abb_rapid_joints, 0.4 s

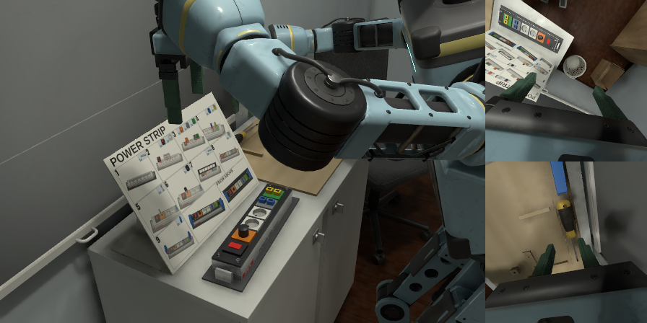R joints 82 50 -68 68 -108 83 -54, 571 -437 122, 6 -2 -100, 94 -34 6, 44. L joints 123 40 -75 84 -80 115 -133, 509 263 459, 0 0 -100, 0 100 0, 110. Torso joints 472. Base. Camera 270 922 753, 19 -84 -51, -98 -21 -2
T_ROB_R: MoveAbsJ [82.4,49.7,-68.3,68.0,-107.6,82.7,-54.4], vmax, fine, tool0;
T_ROB_R: g_MoveTo 44.2;
T_ROB_L: MoveAbsJ [122.9,40.4,-75.3,83.8,-80.1,115.1,-132.8], vmax, fine, tool0;
T_ROB_L: g_MoveTo 110.0;
Set_torso [472.2];
Set_base [0.0,0.0,0.0];

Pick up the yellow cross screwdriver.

T_ROB_R: MoveAbsJ [80.4,47.6,-68.9,62.0,-108.3,78.5,-59.5], vmax, fine, tool0;
T_ROB_R: g_MoveTo 47.2;
